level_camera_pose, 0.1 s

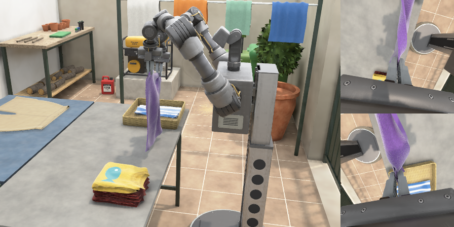R -55 539 1943, -4 100 -3, -98 -3 17, 6. L -92 471 1738, -1 99 14, 99 4 -17, 4. Base. Camera 923, 1 37 93, 100 -1 0
R486635736496600497402497517006 L477618684499599514599504483004 B500500500

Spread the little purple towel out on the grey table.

R487635736496600497402497517005 L477618684499599514599503483000
